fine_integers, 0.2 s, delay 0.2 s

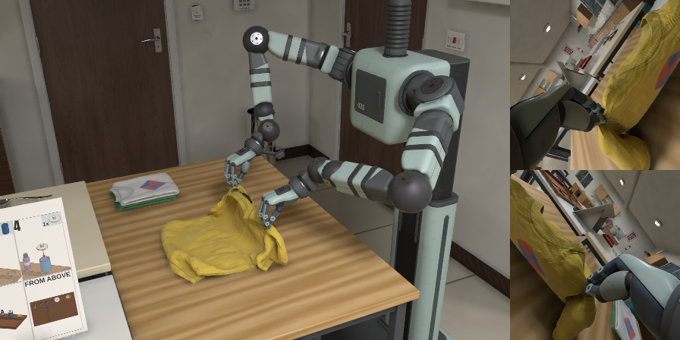R 482 -186 130, 31 7 -95, 93 20 31, 0, tips 12 31 105, 18 41 105, 4 40 105, -10 38 103. L 481 63 123, 30 -4 -95, -93 18 -31, 0, tips 12 -32 104, 18 -42 105, 3 -41 105, -10 -38 103. Base. Camera 978 1209 832, -34 -85 -41, -92 39 -3
48163,-18572,12963,18355,22711,3693,0,1212,3088,10451,1800,4118,10522,385,3998,10540,-1046,3830,10261,48120,6276,12328,-18522,22449,-3344,0,1210,-3225,10448,1840,-4185,10544,349,-4085,10539,-1048,-3824,10255,0,0,0

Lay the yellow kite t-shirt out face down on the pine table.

44960,-18515,12219,18649,22734,3373,0,1833,6673,8331,1484,1922,9347,433,2891,9872,-1045,3906,10257,45110,5935,11680,-18726,22515,-2980,0,1796,-6695,8416,1522,-2044,9389,439,-3068,9908,-1045,-3846,10250,-15,24,1
